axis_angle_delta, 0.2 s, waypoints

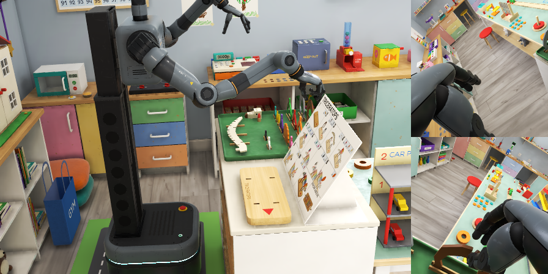R 748 -115 163, 9 18 -98, 100 1 9, 23, tips 17 27 124, 25 66 125, 6 67 125, -13 40 67. L 466 387 358, 0 0 -100, -100 0 0, 96, tips 17 13 122, 29 -106 123, 6 -107 125, -18 -107 121. Base. Camera 344 -1961 814, -2 92 -40, 100 0 -6

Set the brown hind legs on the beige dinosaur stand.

right position: -0.1 0.1 -1.8; gripper: 1.4; thumb: 0.0 0.5 0.0; index: -0.1 -0.6 0.0; middle: 0.0 -0.6 0.0; ring: 0.0 0.0 -0.1
left position: 0.0 0.0 0.0
base: 0.0 0.0 0.0
